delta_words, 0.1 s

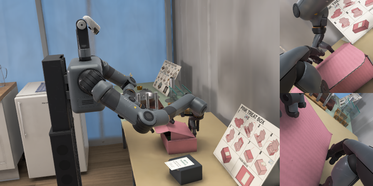R 260 720 1613, 1 100 0, 0 0 100, 60, tips 17 9 123, 27 85 124, 6 85 125, -16 85 121. L 72 666 1589, 34 94 2, -94 34 -4, 96, tips 17 1 123, 31 -122 115, 6 -127 120, -20 -123 114. Base. Camera 1562, -2 28 96, 100 6 0

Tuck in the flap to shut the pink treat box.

R open 1t500499501i500500500m500500500r500500500 L right 11 down 3 away 1 tipleft 1t500500500i500500500r500500500 B500500500
